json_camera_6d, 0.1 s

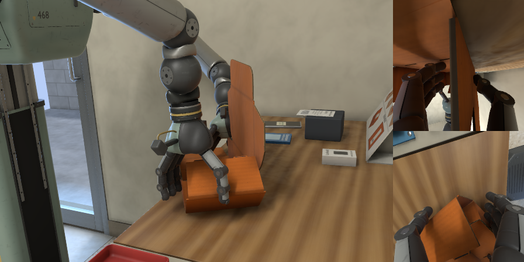R -1 120 725, 12 97 22, -84 -2 55, 104, tips 0 -62 145, 23 60 146, 0 60 147, -23 60 147. L 77 67 965, -6 75 -65, 96 -12 -23, 55, tips 0 37 145, 23 -32 146, 0 -36 146, -23 -36 146. Base. Camera 1135, -5 -96 -28
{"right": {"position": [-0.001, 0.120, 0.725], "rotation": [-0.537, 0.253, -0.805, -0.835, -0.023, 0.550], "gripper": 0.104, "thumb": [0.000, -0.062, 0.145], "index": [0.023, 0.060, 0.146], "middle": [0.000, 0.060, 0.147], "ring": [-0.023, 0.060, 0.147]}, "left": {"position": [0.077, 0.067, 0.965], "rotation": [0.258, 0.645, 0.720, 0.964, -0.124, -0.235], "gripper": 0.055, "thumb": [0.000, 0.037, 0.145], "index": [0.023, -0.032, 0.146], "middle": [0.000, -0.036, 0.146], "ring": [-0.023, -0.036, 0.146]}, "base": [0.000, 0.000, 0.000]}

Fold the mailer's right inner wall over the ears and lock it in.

{"right": {"position": [-0.001, 0.121, 0.740], "rotation": [-0.544, 0.249, -0.801, -0.836, -0.083, 0.542], "gripper": 0.104, "thumb": [0.000, -0.062, 0.145], "index": [0.023, 0.060, 0.146], "middle": [0.000, 0.060, 0.147], "ring": [-0.023, 0.058, 0.147]}, "left": {"position": [0.071, 0.082, 0.974], "rotation": [0.272, 0.627, 0.730, 0.960, -0.123, -0.252], "gripper": 0.040, "thumb": [0.000, 0.026, 0.144], "index": [0.023, -0.043, 0.148], "middle": [0.000, -0.036, 0.147], "ring": [-0.023, -0.036, 0.147]}, "base": [0.000, 0.000, 0.000]}
